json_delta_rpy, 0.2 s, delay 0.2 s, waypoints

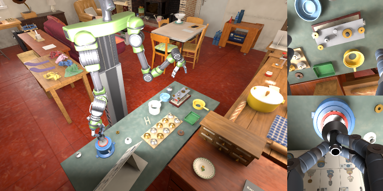R 362 -421 989, -1 3 -100, -24 97 3, 9, tips 0 -16 145, 12 11 146, -12 11 146. L 385 480 1067, 0 0 -100, 34 94 0, 126, tips 0 75 145, 12 -74 147, -12 -74 147. Base. Camera 1036 -610 1875, -55 51 -66, 70 72 -3

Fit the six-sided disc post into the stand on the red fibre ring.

{"right": {"position": {"x": -0.1, "y": 0.2, "z": -4.1}, "grip": 0.00, "thumb": {"thumb_x": 0.0, "thumb_y": 4.2, "thumb_z": -1.2}, "index": {"index_x": 0.0, "index_y": -3.9, "index_z": -1.4}, "middle": {"middle_x": 0.0, "middle_y": -5.3, "middle_z": -2.0}}, "left": {"position": {"x": 0.0, "y": -0.2, "z": 0.1}}, "base": {"forward": 0.2, "left": -0.3, "turn_left": 0.0}}
